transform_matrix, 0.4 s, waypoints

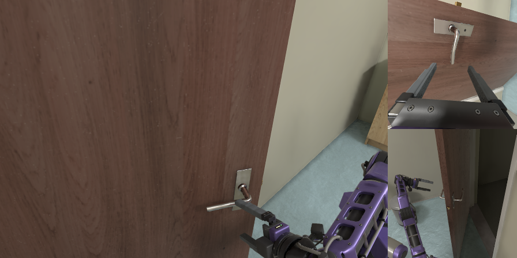R 605 204 1136, 34 -86 -38, -13 36 -92, 80. Camera 803 687 1727, -13 -83 -55, -99 14 2
matrix: -0.930 -0.126 0.345 0.605 -0.367 0.364 -0.856 0.204 -0.017 -0.923 -0.385 1.136; gripper: 0.080

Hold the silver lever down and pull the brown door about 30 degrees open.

done
